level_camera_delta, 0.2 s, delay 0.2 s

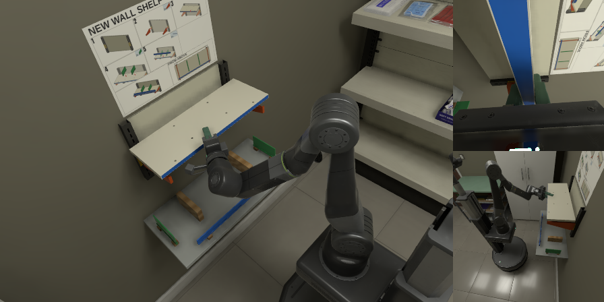R -157 715 779, -27 0 96, -1 -100 0, 16. Base. Camera 1858, -9 72 69, 99 13 0

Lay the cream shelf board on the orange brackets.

R491518511504502503484 B500500500
